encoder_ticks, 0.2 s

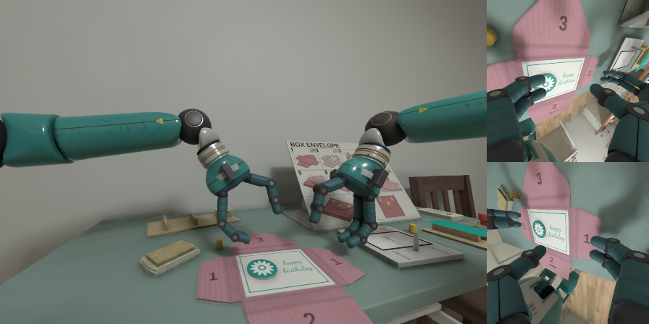R joints 97 60 -67 84 -61 75 -70, 535 -102 64, -21 52 -83, 29 -78 -56, 66, tips 0 -42 142, 12 41 143, -12 41 143. L joints 85 55 -50 101 -85 68 -8, 523 32 71, 3 -58 -81, 38 -75 55, 66, tips 0 42 141, 12 -41 142, -12 -41 142. Torso joints 392. Base. Head 9 0. Camera 186 14 190, 99 15 0, 15 -99 0
3152,2731,1280,3003,1353,2903,1248,66,0,-42,142,12,41,143,-12,41,143,3019,2675,1476,3195,1078,2823,1952,66,0,42,141,12,-41,142,-12,-41,142,392,0,0,2048,2149,2049

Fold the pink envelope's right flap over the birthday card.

3131,2731,1279,2993,1351,2892,1235,66,0,-42,142,12,42,143,-12,41,143,3000,2675,1473,3198,1068,2808,1951,66,0,42,141,12,-41,142,-12,-40,142,392,0,0,2048,2148,2050
